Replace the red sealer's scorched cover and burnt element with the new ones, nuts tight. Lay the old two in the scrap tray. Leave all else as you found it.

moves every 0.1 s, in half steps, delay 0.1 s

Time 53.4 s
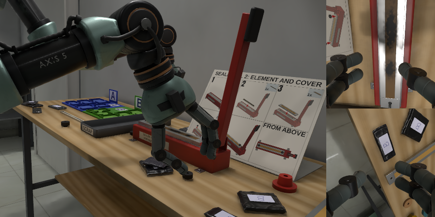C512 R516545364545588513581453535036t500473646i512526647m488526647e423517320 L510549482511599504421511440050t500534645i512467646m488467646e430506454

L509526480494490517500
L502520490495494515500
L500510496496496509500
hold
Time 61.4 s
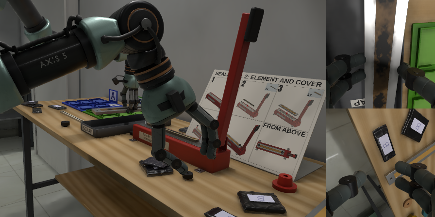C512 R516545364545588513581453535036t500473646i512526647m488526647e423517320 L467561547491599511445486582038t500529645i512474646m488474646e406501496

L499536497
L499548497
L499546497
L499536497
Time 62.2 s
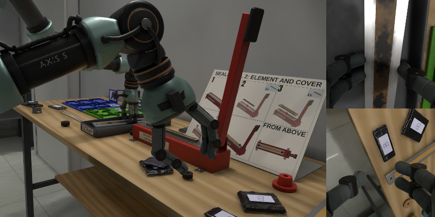C512 R516545364545588513581453535036t500473646i512526647m488526647e423517320 L467576547491599511445486582038t500529645i512474646m488474646e410502493

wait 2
L498498499t500480494i500516495m500515496
Lt500493499i500506499m500505499
Lt500501500i500499500m500499500
Lt500502500i500498500m500498500
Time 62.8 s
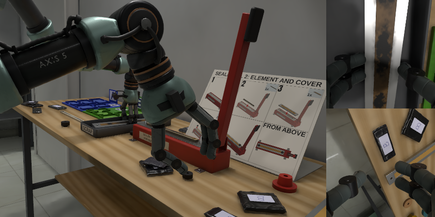C512 R516545364545588513581453535036t500473646i512526647m488526647e423517320 L467576547491599511445486582040t500531645i512474646m488474646e410502493

Lt500502499i500496500m500496500
Lt500503499i500495500m500495500
Lt500502500
Lt500501500i500496500m500495500
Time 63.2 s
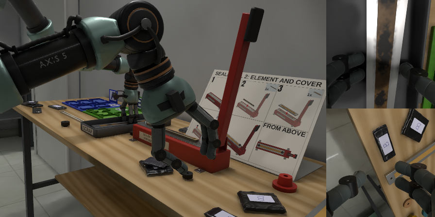C512 R516545364545588513581453535036t500473646i512526647m488526647e423517320 L467576547491599511445486582045t500533644i512471646m488472646e410502493

hold
Li500497500
L499498497
L499488497m500497501
L498474499
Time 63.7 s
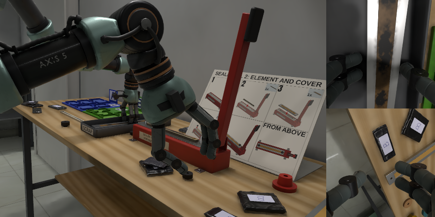C512 R516545364545588513581453535036t500473646i512526647m488526647e423517320 L467576546491599511445486582048t500534644i512468646m488468646e410502493

L497456501i500498501
L498444499t500501501
L498448499
L498466499t500501501
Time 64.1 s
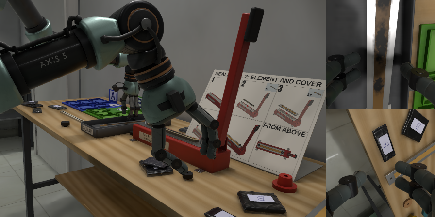C512 R516545364545588513581453535036t500473646i512526647m488526647e423517320 L467566547491599511445486582051t500534645i512466647m488467646e407502494

L499480497500498496500
L500490496502494492500
L498492495506488487500
L498490490508482479500
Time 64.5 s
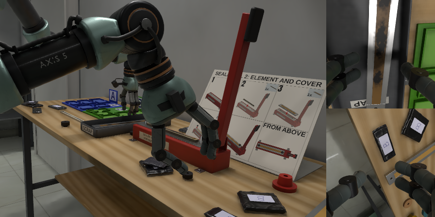C512 R516545364545588513581453535036t500473646i512526647m488526647e423517320 L467563546494599512442487580052t500535646i512466647m488466646e405502495

L500488485507478475500
L504488478506476474500
L507488470504472473500
L512488466504472473500
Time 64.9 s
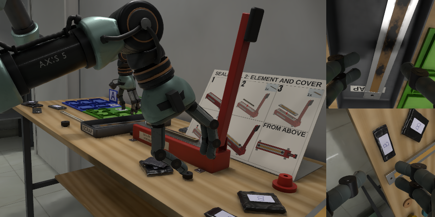C512 R516545364545588513581453535036t500473646i512526647m488526647e423517320 L468561542512598518425497566052t500535646i512466647m488466646e391506494

L515488458501472474500
L518490453499472473500
L522490448497470474500
L524488445494470475500
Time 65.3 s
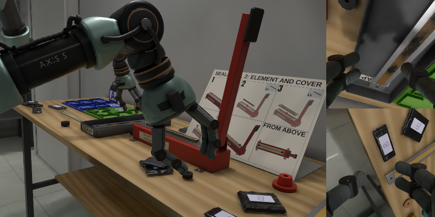C512 R516545364545588513581453535036t500473646i512526647m488526647e423517320 L473559533526594522414513549052t500535646i512466647m488466646e384509489

L525486441492468479500
L528486440489468482500
L529486438488468483500
L529482438487468485500
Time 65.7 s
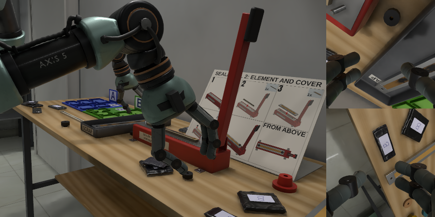C512 R516545364545588513581453535036t500473646i512526647m488526647e423517320 L479556520534591523408529525052t500535646i512466647m488466646e385514480

L525480446487470490500
L524480454486472493500
L517484468489480495500
L508490482494488499500
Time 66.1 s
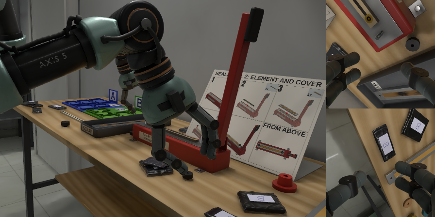C512 R516545364545588513581453535036t500473646i512526647m488526647e423517320 L485552510535591521407536504052t500535646i512466647m488466646e391516471

L502496492
L499498497
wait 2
Lt500502501i500498501m500497501
Lt500512503i500489502m500488503
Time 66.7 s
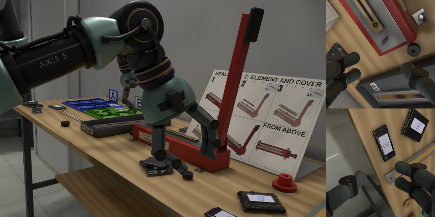C512 R516545364545588513581453535036t500473646i512526647m488526647e423517320 L485552509535591521406535501052t500535646i512465647m488466647e392517470

Lt500524503i500475502m500477502
Lt500534500i500467500m500466500
Lt500530497i500470497m500474498
Li500482497m500481497
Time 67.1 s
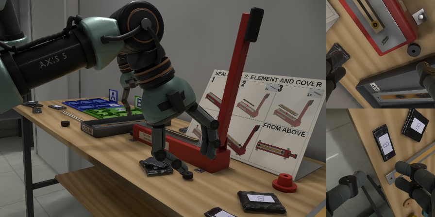C512 R516545364545588513581453535036t500473646i512526647m488526647e423517320 L485552509535592521406535501107t500562649i512439649m488439649e392517470

Lm500491498
hold
hold
L502498496499496497500t500497501i500502501m500502501
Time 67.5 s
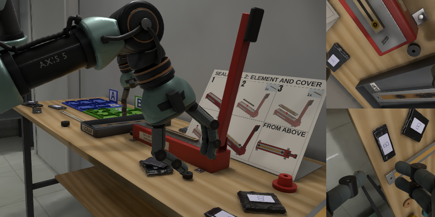C512 R516545364545588513581453535036t500473646i512526647m488526647e423517320 L485552509535591521406535501126t500575645i512426647m488426647e392517470

L503500493497494496500t500489504i500508503m500509503
L510500487495488497500t500492500i500507500m500508500
L517500482492484498500t500491499i500510499m500510499
L524498472489480499500t500494497i500507498m500507498
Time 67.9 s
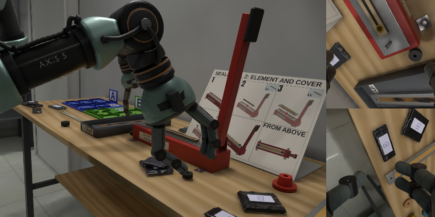C512 R516545364545588513581453535036t500473646i512526647m488526647e423517320 L487552507535591520407537494116t500566648i512434648m488434648e393517469

L530496465488476501500t500494499i500508499m500508499
L535494463488476503500t500494499i500510499m500510499
L537494460487478505500t500493500i500511500m500511500
L538492456486478507500t500493500i500512500m500511500
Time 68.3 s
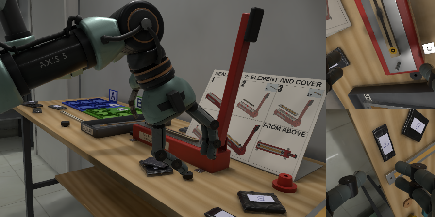C512 R516545364545588513581453535036t500473646i512526647m488526647e423517320 L495552499529594517410533473094t500558646i512446646m488446647e406516460

L542494453485476508500t500493500i500512497m500512497
L543496451484474510500t500493500i500512493m500512493
L543500450482474514500t500493500i500513487m500513487
L541506451483474517500t500492498i500512487m500512487
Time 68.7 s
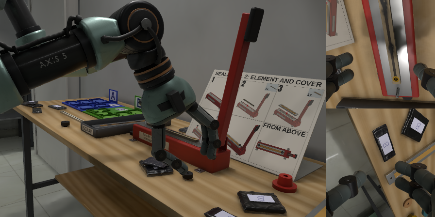C512 R516545364545588513581453535036t500473646i512526647m488526647e423517320 L504552489519598510414521453070t500550646i512462640m488462640e421511455

L535512453484476519500t500491494i500511490m500511490
L527520462487480518500t500491491i500510496m500510496
L519522469490482517500t500490488i500508499m500509499
L509516480492488512500t500489489m500505500
